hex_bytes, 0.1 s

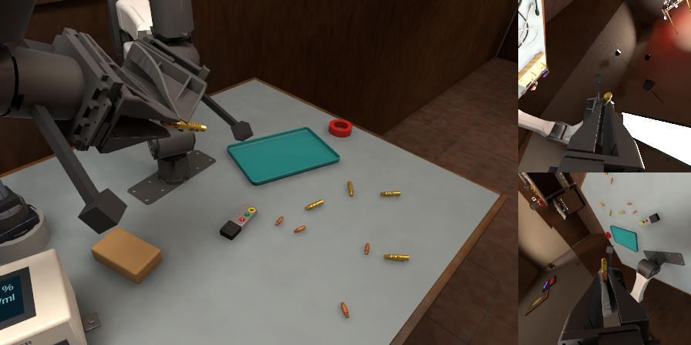R -90 218 352, 55 45 70, -54 84 -11, 19. L -77 230 381, -3 -15 -99, 52 -85 11, 9. Camera 527, 3 62 78, 100 -5 0

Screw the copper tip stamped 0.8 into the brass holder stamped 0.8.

7F37FA8057BA7F6626C0B800800800800800800F1B
